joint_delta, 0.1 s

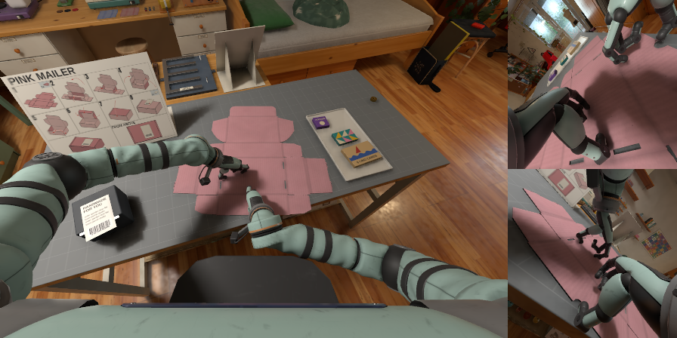R joints 22 19 -68 109 7 -93 97, 340 6 12, 21 3 -98, 96 17 21, 31, tips 13 9 91, 13 69 91, 5 36 63. L joints 55 39 -79 82 89 -37 -12, 456 71 1, 0 1 -100, -35 94 1, 32, tips 13 -9 91, 13 -69 91, 5 -37 62. Torso joints 348. Base. Head 0 55. Camera 77 1 626, 55 0 -84, 0 -100 0

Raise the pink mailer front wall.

R505498496476492522502501t500499500i500501500m500500500 L489490502480513510469501t500500500i500499502m501500500 B500500500
